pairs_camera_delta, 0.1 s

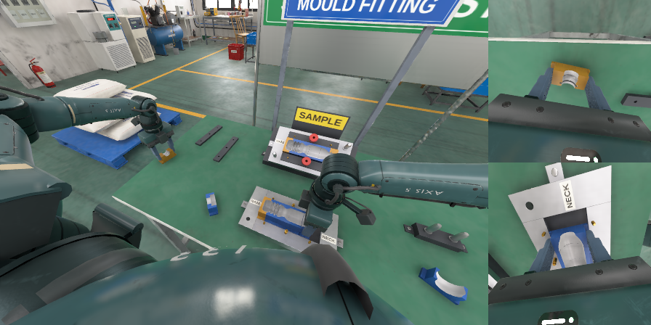R 181 168 460, 1 70 71, -41 65 -64, 55. L -332 -41 688, 0 70 72, 59 -58 56, 55. Base. Head 24 46. Camera 497, 0 -70 -72

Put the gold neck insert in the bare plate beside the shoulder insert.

R: rotation rx=+0.1 ry=+0.0 rz=+0.0 grip=+11 | L: position x=+0 y=+0 z=+0 rotation rx=+0.1 ry=+0.1 rz=+0.0 grip=-11 | base forward=+0 left=+0 turn_left=+0.0
